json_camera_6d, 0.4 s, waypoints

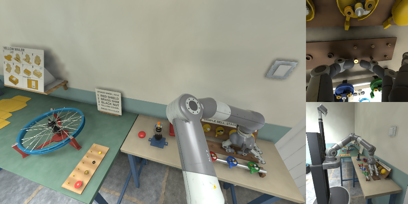R 506 309 750, 13 81 57, 92 11 -37, 13, tips 0 -19 158, 30 125 156, 0 17 161, -30 124 157. Base. Camera 734, 0 -78 -62
{"arm": {"position": [0.506, 0.309, 0.750], "rotation": [0.363, -0.577, 0.732, 0.923, 0.115, -0.368], "gripper": 0.013, "thumb": [0.000, -0.019, 0.158], "index": [0.030, 0.125, 0.156], "middle": [0.000, 0.017, 0.161], "ring": [-0.030, 0.124, 0.157]}, "base": [0.000, 0.000, 0.000]}

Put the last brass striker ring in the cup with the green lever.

{"arm": {"position": [0.505, 0.311, 0.752], "rotation": [0.363, -0.578, 0.731, 0.923, 0.114, -0.368], "gripper": 0.005, "thumb": [0.000, -0.015, 0.158], "index": [0.030, 0.126, 0.156], "middle": [0.000, 0.012, 0.160], "ring": [-0.030, 0.124, 0.158]}, "base": [0.000, 0.000, 0.000]}
